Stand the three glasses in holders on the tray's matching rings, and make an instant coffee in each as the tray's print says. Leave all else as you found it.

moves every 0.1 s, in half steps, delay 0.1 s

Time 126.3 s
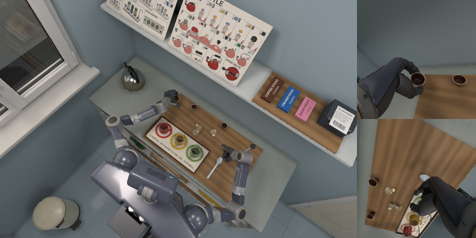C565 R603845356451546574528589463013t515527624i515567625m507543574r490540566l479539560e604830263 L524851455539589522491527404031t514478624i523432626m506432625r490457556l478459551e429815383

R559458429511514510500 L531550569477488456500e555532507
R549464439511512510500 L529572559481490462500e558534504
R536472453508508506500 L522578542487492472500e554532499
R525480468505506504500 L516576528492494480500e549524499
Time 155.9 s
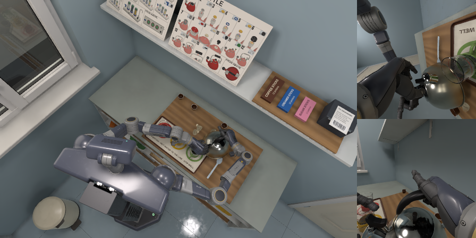C565 R590836380433560542507448585000t566595579i521540567m505540559r488541554l471545558e574811280 L569839358574557536460494592031t515485624i515421625m506456574r490460566l479461560e452827387

hold
hold
hold
hold
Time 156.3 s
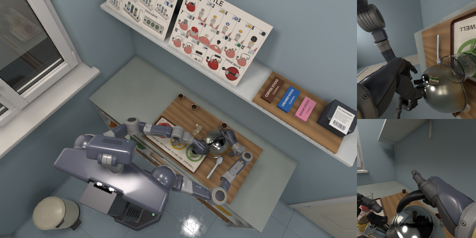C565 R590836380432560543507448585000t566595579i522540567m505540559r488541554l471545558e573811280 L571839359574557536460494592031t515485624i515421625m506456574r490460566l479461560e453827386

Lt500498500i500502500
Lt500495500i500505500
hold
Lt500495500i500505500
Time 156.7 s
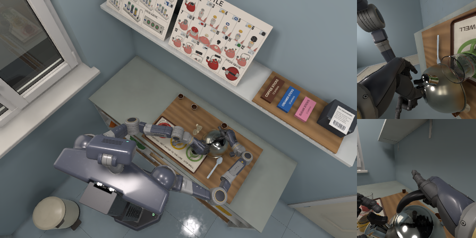C565 R590836380432560543507448585000t566595579i522540567m505540559r488541554l471545558e574811280 L571839359574557536460494592029t515484624i515423625m506456574r490460566l479461560e453827386

Lt500496500i500505500
Lt500496500i500505500
Lt500496500i500505500
Lt500496500i500505500
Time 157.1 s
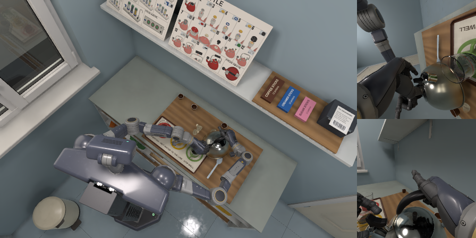C565 R590836380433560542507448585000t566595579i521540567m505540559r488541554l471545558e574811280 L571839359574557536460494592020t515478624i515429625m506457574r490460566l479461560e453827386

Lt500496500i500505500
Lt500495500i500505500
Lt500495500i500505500
Lt500495500i500505500
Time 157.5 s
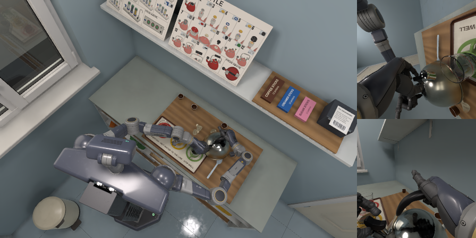C565 R590836380433561542507448585000t566595579i521540567m505540559r488541554l471545558e574811280 L571839359574557536460494592013t515474625i516434626m506457574r490460566l479461560e453827386

Lt499500500i500505500
Li500505500
Lt500497499i500504499
Lt502483495i503516494m500500498r500500498l500500498
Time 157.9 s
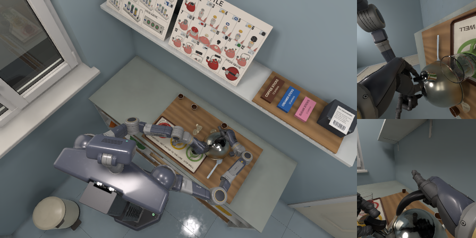C565 R590836380433561542507448585000t566595579i521540567m505540559r488541554l471545558e573811280 L571839359574557536461494592008t515471625i515438626m506456574r490460566l479461560e453827386

Lt504467487i506528486m500500497r500500497l501500497
Ri501501495 Lt506457477i509537476m500500497
R500490496497500496500 Lt505461478i508538475m500500497r500500497l501499497
Rr499503496 Lt505461478m500500497r500500497
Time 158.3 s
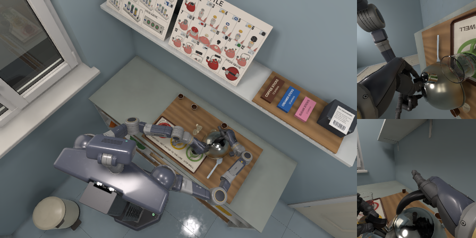C565 R590836380433560543507448585000t566595579i521540567m505540559r488541554l471545558e573811280 L571839359574557536460494592000t516465623i516444624m506456571r490460563l479461557e453827386

Lm500500497l501500498
Lm500500497r500500497l500500498
hold
Lm500500497r500499497l500500498
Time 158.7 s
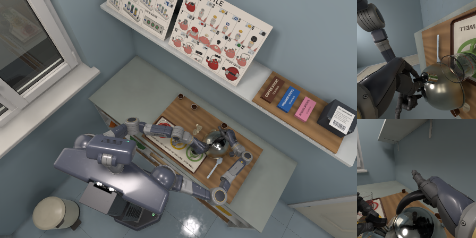C565 R590836380433561543507448585000t566595579i522540567m505540559r488541554l471545558e573811280 L571839359574557536460494592000t515464623i516444624m506456568r490460560l479460555e453827386

L501494498
L506490501m500500497r500499498l500499498
L509486504
L512484508
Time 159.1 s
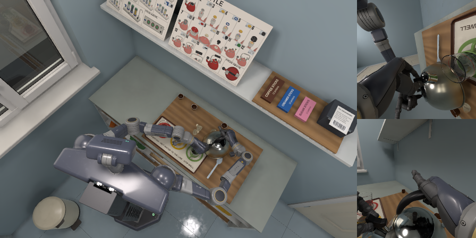C565 R591836380433561543507448585000t566595579i522540567m505540559r488541554l471545558e574811280 L572839359574557535461494592000t516464623i517444624m506456565r490459558l479460552e454826386

L512484508501500498500t504462479m500499498r499499499l500499499
L510492507
L508494506
L506496505
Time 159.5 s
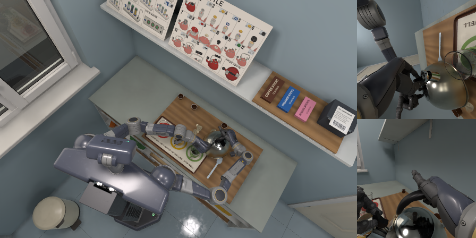C565 R591836380433561542506448585000t566595579i522540567m505540559r488541554l471545558e574811281 L574838360574558535461494592000t516464623i517444624m506455563r490458556l478459551e456824385

hold
hold
hold
R484480501492514489500 L484492514505500489500
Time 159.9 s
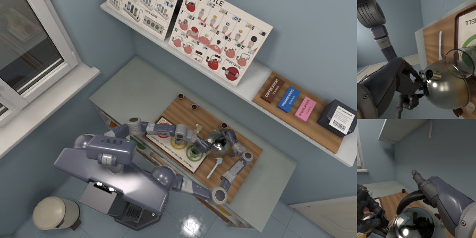C565 R591836380433561543506448585000t566595579i522540567m505540559r488541554l471545558e574811281 L575837360574558535461494592000t516464623i517444624m506455562r490458556l478459551e456823385

R476470504490526480500e487470436 L470488525508500479500
R467464495497520474500e485472439 L465492517510500474500
R459466489504508469500e484480450 L469498500510500471500
R458470486507502468500e483486456 L471504495510500469500
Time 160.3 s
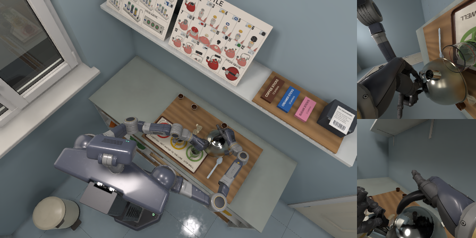C565 R588832381447569549510448585000t566595579i522540567m505540559r488541554l471545558e571808271 L571836363580547537461495592000t516465623i517444624m506455562r490458556l478459551e449829388

R457472484507502468500e480488455 L470508492511498468500
R455476483508502466500e480490459 L470510492510498471500
R452480484507500468500e479494461 L470510492508500479500
R454484484507500472500e481494466 L474510494506500487500
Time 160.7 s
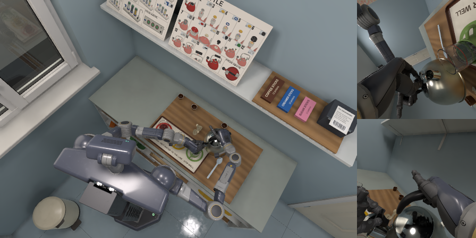C565 R581828379466576555497440580000t566595579i522540567m505540559r488540554l471545558e567807261 L565837362588527539460498592000t516465623i517445624m506455562r490458556l478459551e438841386

R462486486505500476500e484494472 L479508497503498495500
R476490490501500485500e492494485 L487504498
Re499486493
Re502486496
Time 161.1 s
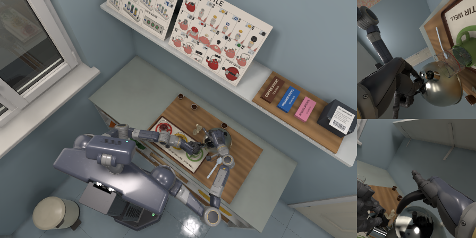C565 R575827377478577559486437577000t566595579i522540567m505540559r488540554l471545558e563809256 L560839360589521540460498592000t516465623i517445624m506455562r490458556l478459551e434846384

Re503488499
Re503486499
Re503486499
Re503486499
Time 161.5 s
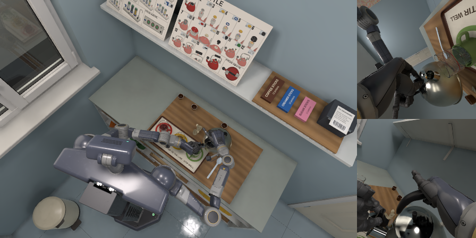C565 R575827377478577560486437576000t566595579i522540567m505540559r488540554l471545558e563809256 L561839360589522540460498592000t516465623i517445624m506455562r490458556l478459551e433846384

R492490494497502496500e501488498 L498498499
R486490493500502491500e497488492 L496500500
R481490493500500487500e494492488 L492504498
R484490492498500490500e497488492
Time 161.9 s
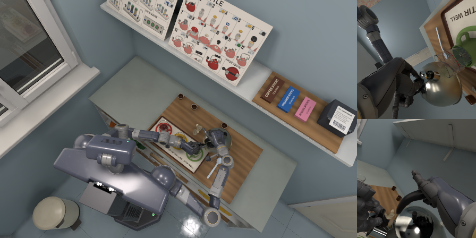C565 R574827377479577561485436576000t566595579i522540567m505540559r488540554l471545558e562809255 L560839360589522540460498592000t516465623i517445624m506455562r490458556l478459551e433846384

Re502482496
Re503486499
Re503486499
Re503486499
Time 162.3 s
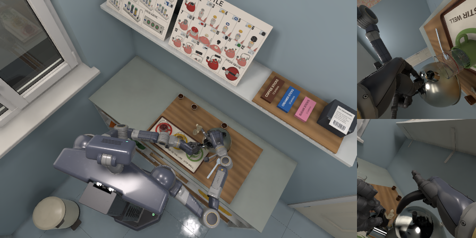C565 R573827376482577561483436575000t566595579i522540567m505540559r488540554l471545558e562809254 L560840360589521540460498592000t516465623i517445624m506455562r490458556l478459551e433847383

Re503488499
R491490496498502495500e502486496
R487488496498502490500e499486493 L493500501
R481488493500500487500e496486489 L491500500
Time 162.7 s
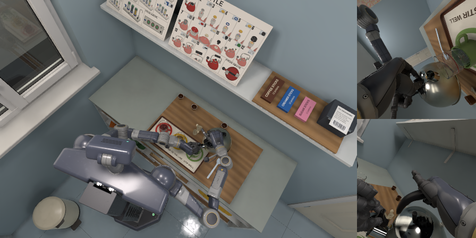C565 R573827376482577561483436575000t566595579i522540567m505540559r488540554l471545558e562810254 L560840360589521540460498592000t516465623i517445624m506455562r490458556l478459551e433847383

R484488492499500488500e496486489 L494500499
Re500488496
R495490496497502496500e503486499
Re502486496
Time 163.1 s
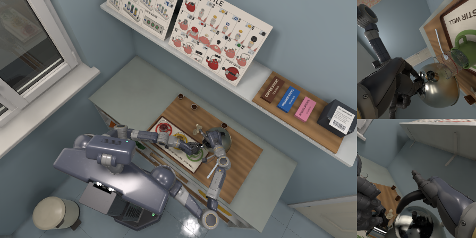C565 R571827376486577562479436574000t566595579i522540567m505540559r488540554l471545558e560810253 L559840360589521540460498592000t516465623i517445624m506455562r490458556l478459551e432847383

Re503486499
R493490497e504482500
R493490497e504482497
Re503488499
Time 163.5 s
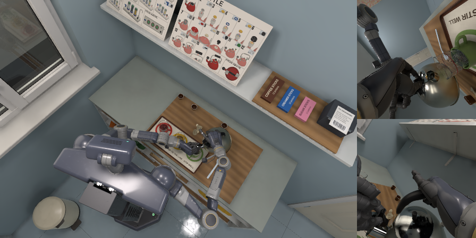C565 R572827376486577562480436574000t566595579i522540567m505540559r488540554l471545558e560810253 L559840360589521540460498592000t516465623i517445624m506455562r490458556l478459551e432848383

Re503486499
R491488496498500495500e502486496 L496500500
R484486492500500487500e496486489 L494500499
R482484491500502487500e494486488 L492500498
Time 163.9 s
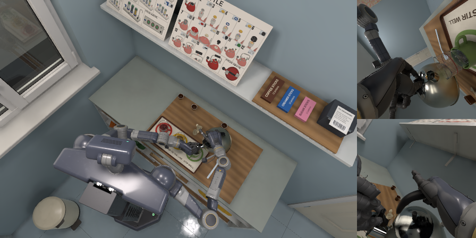C565 R571826376486577563479436574000t566595579i522540567m505540559r488540554l471545558e560810253 L559840360589521540460498592000t516465623i517445624m506455562r490458556l478459551e432848383

Re499484493
Re504482497
Re504484497 L499500502
Re503488499
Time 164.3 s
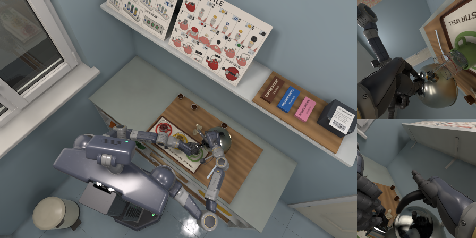C565 R570826375490576564476436573000t566595579i522540567m505540559r488540554l471545558e559810251 L558840359589521540460498592000t516465623i517445624m506455562r490458556l478459551e431848383

R493490497e503486499
Re504482497
Re504482497
Re504482497
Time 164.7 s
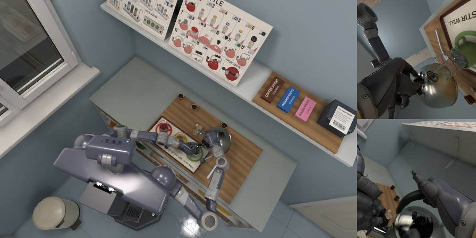C565 R570826375490576564476436573000t566595579i522540567m505540559r488540554l471545558e559810251 L558840360589521540460498592000t516465623i517445624m506455562r490458556l478459551e431848383

Re504482500
Re504482500
Re503486499
Re502486496
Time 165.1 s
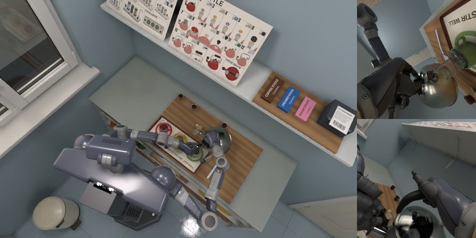C565 R570826375490576564476436573000t566595579i522540567m505540559r488540554l471545558e559810251 L558840360589521540460498592000t516465623i517445624m506455562r490458556l478459551e431848383

Re504482497
Re504484497
Re503488499
Re503486499
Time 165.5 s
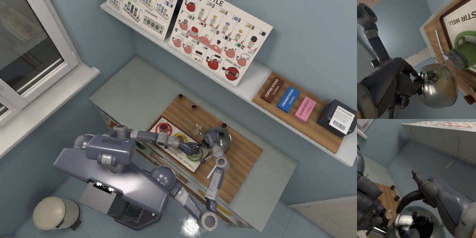C565 R570826375490576564476436573000t566595579i522540567m505540559r488540554l471545558e559810251 L558840360589521540460498592000t516465623i517445624m506455562r490458556l478459551e431848383

Re504482497
Re504484497
Re504482500
Re504482500
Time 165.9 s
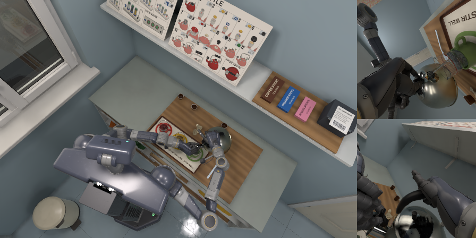C565 R570826375490576564476436573000t566595579i522540567m505540559r488540554l471545558e559810251 L558840360589521540460498592000t516465623i517445624m506455562r490458556l478459551e431848383

Re503488499
Re503486499
Re504482497
Re504484497
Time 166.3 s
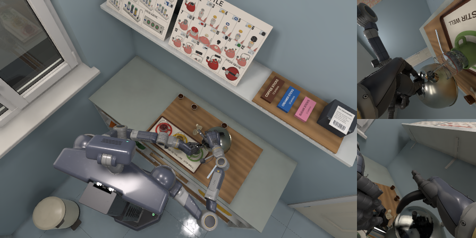C565 R570826375490576564476436573000t566595579i522540567m505540559r488540554l471545558e559810251 L558840360589521540460498592000t516465623i517445624m506455562r490458556l478459551e431848383

Re504482500
Re503486499
Re503486499
Re504482497
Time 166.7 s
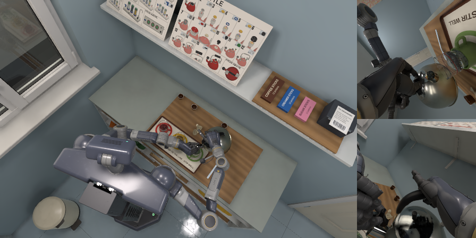C565 R570826375490576564476436573000t566595579i522540567m505540559r488540554l471545558e559810251 L558840360589521540460498592000t516465623i517445624m506455562r490458556l478459551e431848383

Re504484497
Re503488499
Re503486499
Re504482497
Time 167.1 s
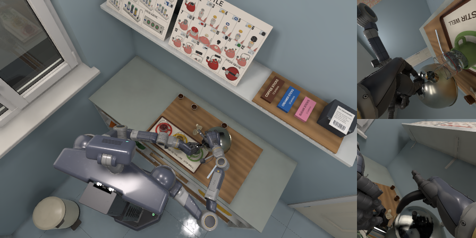C565 R570826375490576564476436573000t566595579i522540567m505540559r488540554l471545558e559810251 L558840360589521540460498592000t516465623i517445624m506455562r490458556l478459551e431848383

Re504484497
Re504482500
Re503486499
Re503486499
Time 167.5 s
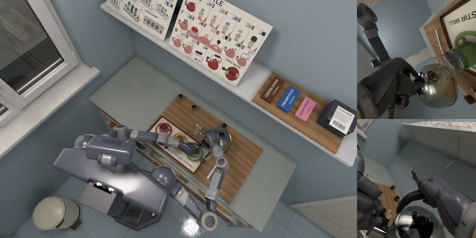C565 R570826375490576564476436573000t566595579i522540567m505540559r488540554l471545558e559810251 L558840360589521540460498592000t516465623i517445624m506455562r490458556l478459551e431848383

Re504484497
Re504484497
Re504482500
Re503486499
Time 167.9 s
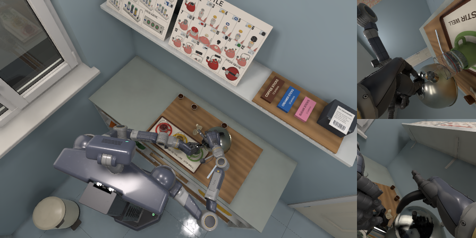C565 R570826375490576564476436573000t566595579i522540567m505540559r488540554l471545558e559810251 L558840360589521540460498592000t516465623i517445624m506455562r490458556l478459551e431848383

Re503486499
Re504482497
R491490496498500495500e502486496
R489490495499500493500e500488496 L496500500
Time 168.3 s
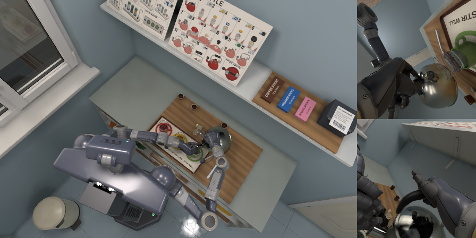C565 R570826375490576564476436573000t566595579i522540567m505540559r488540554l471545558e559810251 L558840360589521540460498592000t516465623i517445624m506455562r490458556l478459551e431848383

Re502484496
Re504482497
Re504482500
Re503486499
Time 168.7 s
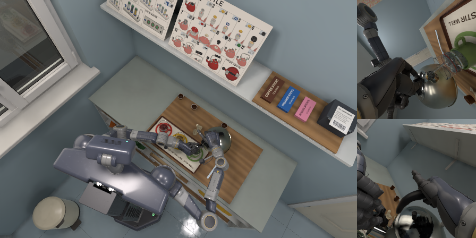C565 R569826375491576564475436572000t566595579i522540567m505540559r488540554l471545558e559810251 L558840359589521540460498592000t516465623i517445624m506455562r490458556l478459551e431848383

Re503486499
Re503488499
Re503488499
Re504482500
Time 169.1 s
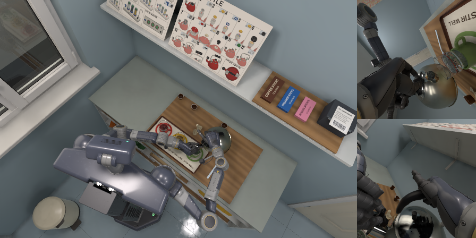C565 R569826375491576564475436572000t566595579i522540567m505540559r488540554l471545558e559810251 L558840359589521540460498592000t516465623i517445624m506455562r490458556l478459551e431848383

Re504484497
Re503488499
Re503486499
Re503486499
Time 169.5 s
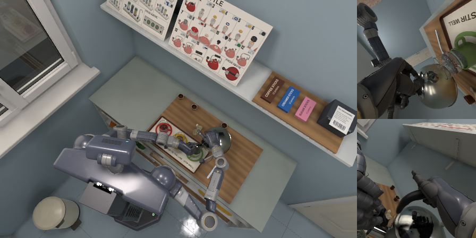C565 R569826375491576564475436572000t566595579i522540567m505540559r488540554l471545558e559810251 L558840360589521540460498592000t516465623i517445624m506455562r490458556l478459551e431848383

Re504482500
Re504484497
Re503488499
Re503486499
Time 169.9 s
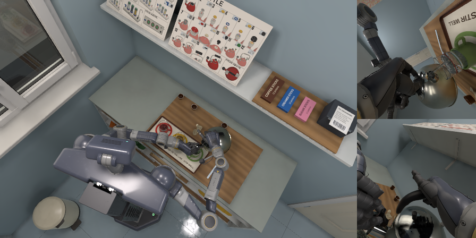C565 R569826375491576564475436572000t566595579i522540567m505540559r488540554l471545558e559810251 L558840359589521540460498592000t516465623i517445624m506455562r490458556l478459551e431848383

Re504482500
Re503488499
Re503486499
Re504482500
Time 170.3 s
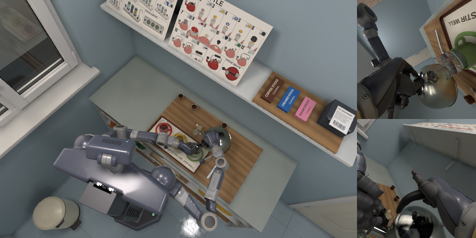C565 R569826375491576564475436572000t566595579i522540567m505540559r488540554l471545558e559810251 L558840359589521540460498592000t516465623i517445624m506455562r490458556l478459551e431848383

R499492497496502500500e504488500 L500500500
R508496502492502507500e512484508 L505498503
R515498505491502514500e518482518 L510498507
R522498510490500515500e524482525 L514496511
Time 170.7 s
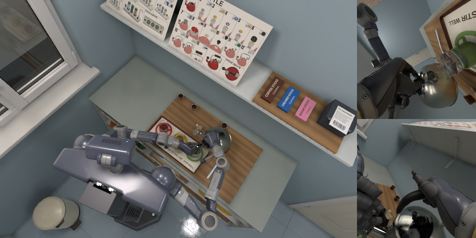C565 R570826375489577563478436574000t566595579i522540567m505540559r488540554l471545558e560810252 L558840360589521540460498592000t516465623i517445624m506455562r490458556l478459551e431848383

R521496517490500515500e526478528 L514492516
R514494522491502514500e525478530 L509490522
R500492527492502512500e524478529 L499490530
R481492535495502506500e522480528 L481492540
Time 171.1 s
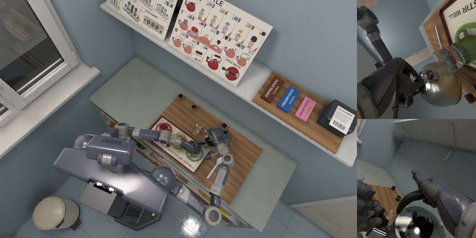C565 R576827379478577560486437576000t566595579i522540567m505540559r488540554l471545558e565808258 L561839363589522540460498592000t516465623i517445624m506455562r490458556l478459551e434844386

R459492543495502502500e521480530 L462494546
R440492546496500500500e521474530 L446494552
R430492548e521470530 L436496554
R425494544e520472536 L433498550
